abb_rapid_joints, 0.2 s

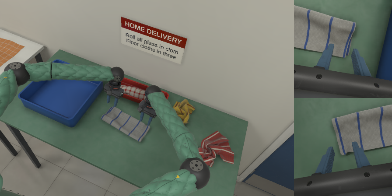R joints 90 36 -100 85 102 -89 50, 841 -181 960, -27 1 -96, 5 100 0, 41. L joints 87 25 -95 79 100 -92 51, 852 58 959, -27 1 -96, 4 100 0, 41. Torso joints 720. Camera 115 -472 2140, 58 24 -78, 47 -88 8
T_ROB_R: MoveAbsJ [89.9,35.8,-100.4,84.8,102.4,-88.9,50.4], vmax, fine, tool0;
T_ROB_R: g_MoveTo 41.0;
T_ROB_L: MoveAbsJ [86.6,25.0,-95.4,79.2,99.9,-92.0,51.4], vmax, fine, tool0;
T_ROB_L: g_MoveTo 40.8;
Set_torso [719.9];

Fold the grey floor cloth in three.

T_ROB_R: MoveAbsJ [90.0,39.2,-101.2,94.2,96.6,-83.6,56.8], vmax, fine, tool0;
T_ROB_L: MoveAbsJ [86.5,28.3,-96.2,88.5,94.5,-86.9,56.9], vmax, fine, tool0;
Set_torso [718.4];
